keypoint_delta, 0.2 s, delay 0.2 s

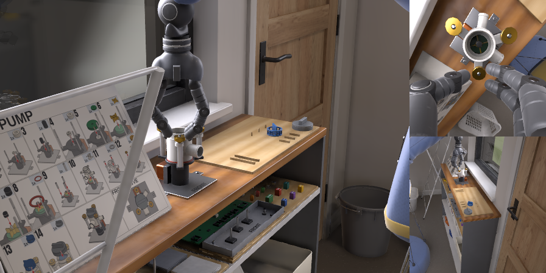R -58 413 1291, 1 100 0, 100 -1 1, 25, tips 0 -24 176, 15 23 177, -15 24 177. Camera 1427, 0 32 95, 100 0 0

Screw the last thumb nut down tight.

R500510500495499498504499501t500497501i500503501m500502501
